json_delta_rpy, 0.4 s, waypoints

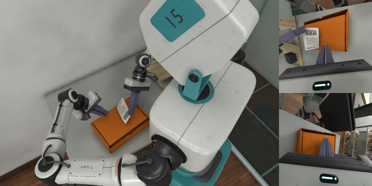R 344 4 901, -19 67 -72, 28 74 61, 0. L 453 75 884, -19 -42 -89, 19 87 -45, 5. Base. Camera -41 384 1847, 37 -43 -82, -80 -60 -4

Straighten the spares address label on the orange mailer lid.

{"right": {"position": {"x": -7.2, "y": 25.1, "z": -2.8}, "rotation": {"roll": 2.1, "pitch": -1.0, "yaw": 6.0}}, "left": {"position": {"x": 0.0, "y": 0.2, "z": 0.5}, "rotation": {"roll": -0.1, "pitch": 0.0, "yaw": 0.0}, "grip": 0.06}, "base": {"forward": 0.1, "left": 0.1, "turn_left": 0.0}}
